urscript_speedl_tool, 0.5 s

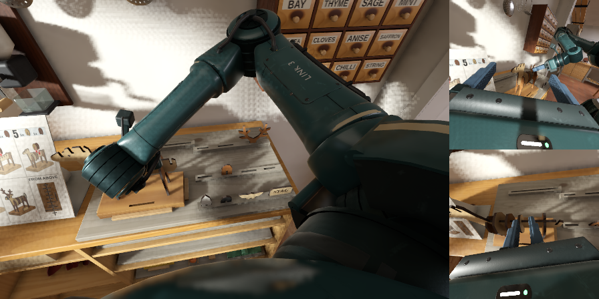R -212 342 323, -28 64 71, 93 0 37, 20. L -490 261 173, 69 -10 72, 72 -1 -69, 110. Base. Head -40 44. Camera 540, 0 69 72, 100 0 0

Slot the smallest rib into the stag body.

speedl(in_tool([-0.001, 0.138, -0.001, 0.51, -0.01, -0.43]), a=5) # right
rq_move(209) # right
speedl(in_tool([0.000, 0.000, 0.000, 0.00, 0.00, 0.00]), a=5) # left
rq_move(0) # left
set_base([0.000, 0.000, 0.000])
set_head([0.00, 0.00])
